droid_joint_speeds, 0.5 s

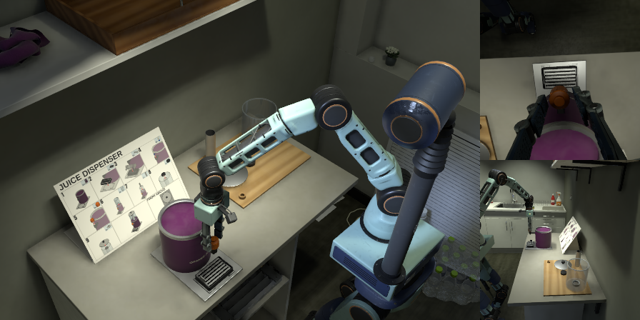R joints -40 33 16 94 -11 55 -135, 358 410 1002, 1 0 -100, -25 97 -1, 48. Torso joints 395. Base. Camera -401 1051 2245, 52 -52 -68, -69 -72 2

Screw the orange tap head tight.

[0.00, 0.00, 0.00, 0.00, 0.00, 0.00, 0.00, 0.79, 0.000, 0.000, 0.000, 0.000]
